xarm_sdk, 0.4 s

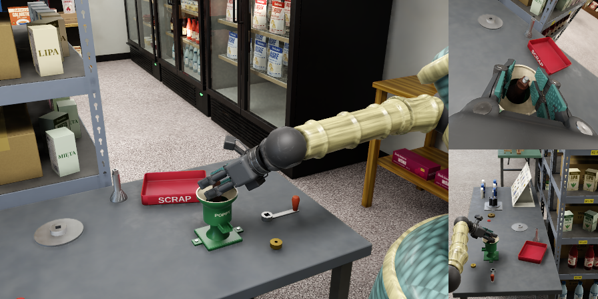R 701 -49 152, 75 27 -60, 34 -94 1, 41. Camera -78 490 664, 74 -54 -41, -59 -80 -1
arm.set_servo_cartesian([701.2, -48.8, 152.1, 179.3, -52.9, 20.5])
arm.set_gripper_position(314)

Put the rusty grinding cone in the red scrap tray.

arm.set_servo_cartesian([701.2, -49.1, 152.3, 179.3, -52.9, 20.5])
arm.set_gripper_position(11)
